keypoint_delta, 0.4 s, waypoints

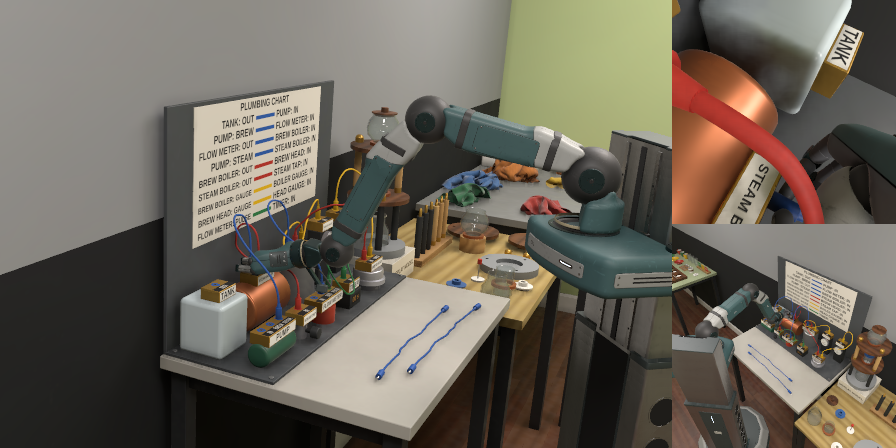R -169 625 1796, -55 33 77, -82 -4 -57, 2, tips 15 35 105, 18 59 109, 6 45 63. Base. Camera 777, 2 27 96, 100 -6 0

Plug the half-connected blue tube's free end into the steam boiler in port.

R498499500511501508489500493t502490500i499509499m500498508 B500500500
